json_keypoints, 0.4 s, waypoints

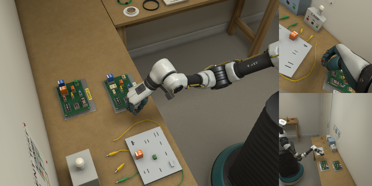R 580 -430 84, 8 -2 -100, 98 -19 8, 0, tips 15 41 124, 24 55 125, 6 55 125, -10 43 56, -22 42 51. Base. Camera 953 172 1140, -33 -51 -80, -84 55 -1
{"arm": {"points": [571.1, -427.8, 203.3, 570.6, -428.2, 82.9, 590.2, -432.0, 84.5], "thumb": [15.1, 40.6, 124.3], "index": [23.5, 54.5, 125.2], "middle": [5.7, 55.5, 124.7], "ring": [-10.5, 42.5, 56.1], "little": [-21.9, 41.8, 51.0]}, "base": [0.0, 0.0, 0.000]}

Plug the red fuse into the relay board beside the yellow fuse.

{"arm": {"points": [577.6, -551.5, 198.8, 577.8, -552.1, 78.3, 597.4, -556.1, 80.1], "thumb": [17.2, 58.9, 116.8], "index": [22.2, 45.6, 122.0], "middle": [5.4, 47.8, 120.8], "ring": [-10.2, 42.4, 56.2], "little": [-21.2, 41.0, 51.7]}, "base": [0.0, -0.1, 0.000]}
